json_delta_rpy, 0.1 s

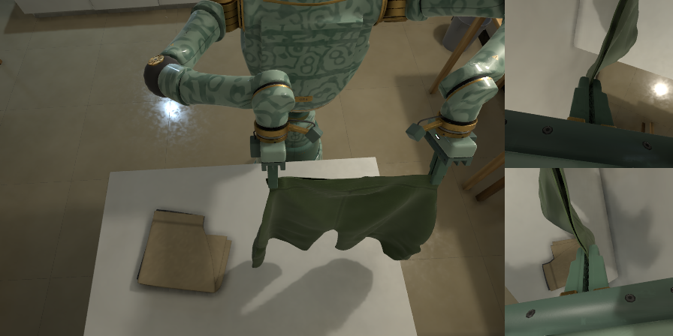R 547 -123 556, 43 0 -90, 90 0 43, 3. L 550 231 555, 43 0 -90, -90 -1 -43, 3. Base. Camera 859 -146 1246, -45 -3 -89, 2 100 -4

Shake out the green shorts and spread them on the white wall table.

{"right": {"grip": 0.00}, "left": {"grip": 0.00}, "base": {"forward": 3.1, "left": 0.0, "turn_left": 0.0}}
